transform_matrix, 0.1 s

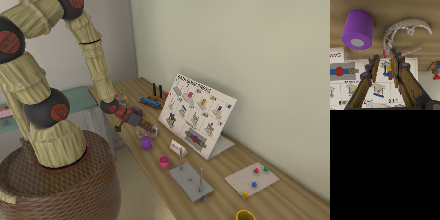R 458 38 68, 67 -10 -74, 16 99 0, 26. Base. Camera -83 -667 687, 59 64 -50, 72 -69 -3
matrix: -0.728 0.157 0.668 0.458 0.117 0.988 -0.104 0.038 -0.676 0.002 -0.737 0.068; gripper: 0.026
base: 0.000 0.000 0.000

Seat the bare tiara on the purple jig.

matrix: -0.729 0.157 0.666 0.461 0.117 0.988 -0.104 0.038 -0.674 0.002 -0.738 0.061; gripper: 0.000
